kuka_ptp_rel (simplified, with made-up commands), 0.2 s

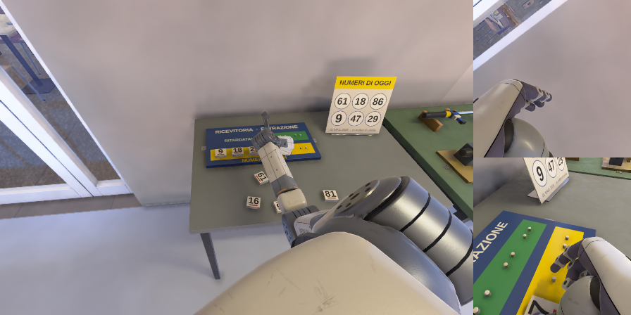R joints 15 16 22 75 -35 -74 115, 501 -621 52, 46 -32 -83, -56 -83 0, 38, tips 15 10 125, 15 83 126, 6 44 74, -10 40 66, -21 39 60. L joints 42 24 -17 129 -139 55 -73, 528 48 594, 21 -97 11, -98 -21 -4, 96, tips 15 12 123, 21 -106 124, 4 -106 125, -13 -107 122, -28 -104 102. Torso joints 920. Base. Head -40 48. Camera 111 -50 712, 52 -43 -74, -64 -77 0

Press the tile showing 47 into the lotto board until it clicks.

R: PTP_REL {A1 0.02, A2 0.07, A3 0.17, A4 -2.12, A5 -0.14, A6 1.78, A7 1.10}
R: GRIP(38.0)
L: PTP_REL {A1 0.13, A2 -0.19, A3 -0.23, A4 -0.28, A5 -0.17, A6 -0.04, A7 -0.07}
